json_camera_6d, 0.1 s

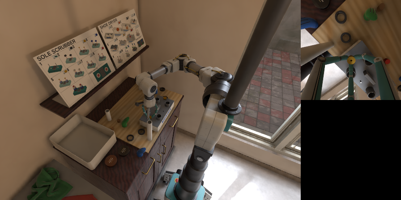R -6 123 1167, 1 69 72, 14 -71 69, 22, tips 0 -16 198, 16 9 199, -15 9 199. Base. Camera 1019, 0 -72 -69
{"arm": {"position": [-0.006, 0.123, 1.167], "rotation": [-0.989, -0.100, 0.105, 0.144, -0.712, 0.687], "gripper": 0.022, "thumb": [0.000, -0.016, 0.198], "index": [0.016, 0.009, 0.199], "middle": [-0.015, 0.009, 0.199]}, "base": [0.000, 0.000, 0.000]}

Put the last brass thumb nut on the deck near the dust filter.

{"arm": {"position": [-0.005, 0.128, 1.170], "rotation": [-0.992, -0.088, 0.093, 0.128, -0.713, 0.689], "gripper": 0.007, "thumb": [0.000, 0.002, 0.192], "index": [-0.011, -0.007, 0.187], "middle": [0.012, -0.006, 0.187]}, "base": [0.000, 0.000, 0.000]}
